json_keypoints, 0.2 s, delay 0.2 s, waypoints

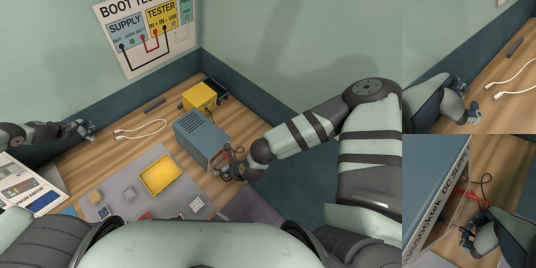R 313 -53 840, -5 76 -64, 43 -56 -70, 0, tips 15 29 90, 16 45 92, 5 38 53, -8 36 47. L 449 445 882, 3 -45 -89, -89 -41 18, 15, tips 14 -20 91, 14 -58 91, 5 -37 62, -9 -34 55. Base. Head 1 60. Camera 121 5 1469, 50 1 -87, 2 -100 0
{"right": {"points": [319.0, -144.4, 917.1, 308.4, -47.1, 847.0, 317.3, -58.6, 832.6], "thumb": [14.6, 28.5, 90.4], "index": [15.6, 45.2, 92.0], "middle": [5.1, 38.0, 53.3], "ring": [-8.1, 35.6, 47.3]}, "left": {"points": [445.8, 498.8, 988.8, 433.4, 438.0, 884.7, 464.7, 452.4, 878.4], "thumb": [14.1, -19.8, 90.5], "index": [14.2, -58.4, 91.2], "middle": [5.3, -36.6, 62.1], "ring": [-8.7, -33.6, 55.5]}, "base": [0.0, 0.0, 0.000], "head": [0.024, 1.047]}

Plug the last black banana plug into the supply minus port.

{"right": {"points": [325.4, -140.0, 917.4, 314.4, -43.0, 846.9, 323.1, -54.3, 832.8], "thumb": [14.6, 34.5, 88.4], "index": [16.5, 39.3, 88.3], "ring": [-9.1, 36.6, 47.3]}, "left": {"points": [444.8, 498.3, 989.4, 433.2, 436.8, 885.5, 465.0, 451.3, 879.5], "thumb": [14.1, -19.6, 90.1], "index": [14.2, -58.5, 91.2], "middle": [5.3, -36.7, 62.0], "ring": [-8.7, -33.6, 55.6]}, "base": [-0.2, -0.1, -0.001], "head": [0.023, 1.045]}
